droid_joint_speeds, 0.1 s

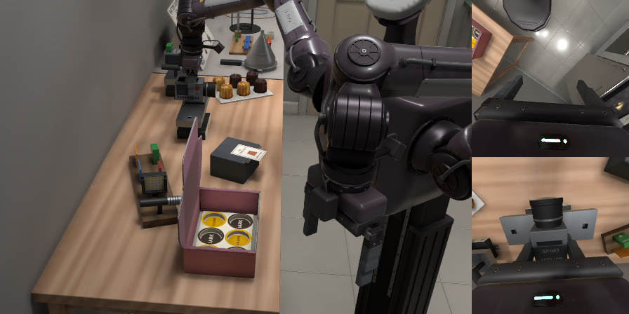R joints 29 123 -69 74 -63 38 91, 142 -746 155, 1 0 -100, 56 83 1, 54. L joints -10 145 32 105 -83 55 130, 412 281 369, 0 0 -100, 0 100 0, 110. Torso joints 728. Base. Camera 843 718 886, -44 -73 -52, -87 50 2

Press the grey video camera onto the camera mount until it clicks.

[0.06, 0.00, -0.06, 0.05, 0.04, -0.04, 0.03, 0.62, 0.02, -0.02, -0.01, 0.02, -0.01, 0.00, 0.00, 0.00, 0.000, 0.000, 0.000, 0.00]
